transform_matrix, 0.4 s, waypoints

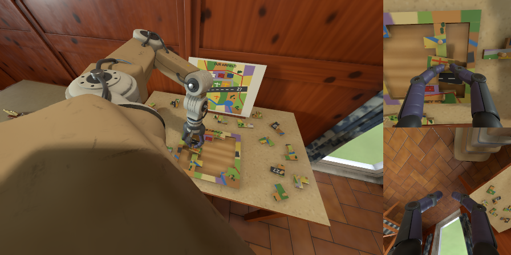R 320 -342 318, 0 0 -100, 0 100 0, 18, tips 0 -17 146, 0 17 147. L 224 337 80, -10 -9 -99, -72 70 1, 7, tips 0 12 146, 0 -11 146. Base. Head 59 51. Camera 57 66 614, 32 54 -78, 86 -51 0
right matrix: -1.000 0.001 0.000 0.320 0.001 1.000 0.000 -0.342 0.000 0.000 -1.000 0.318; gripper: 0.018; thumb: 0.000 -0.017 0.146; index: 0.000 0.017 0.147
left matrix: -0.690 -0.716 -0.100 0.224 -0.711 0.698 -0.092 0.337 0.136 0.007 -0.991 0.080; gripper: 0.007; thumb: 0.000 0.012 0.146; index: 0.000 -0.011 0.146
base: 0.000 0.000 0.000
head: 1.037 0.895

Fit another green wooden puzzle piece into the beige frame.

right matrix: -1.000 0.001 -0.001 0.320 0.001 1.000 0.002 -0.342 0.001 0.002 -1.000 0.318; thumb: 0.000 -0.018 0.146
left matrix: -0.503 -0.861 -0.073 0.245 -0.852 0.509 -0.120 0.291 0.141 0.002 -0.990 0.062; gripper: 0.000; thumb: 0.000 0.002 0.142; index: 0.000 0.003 0.140
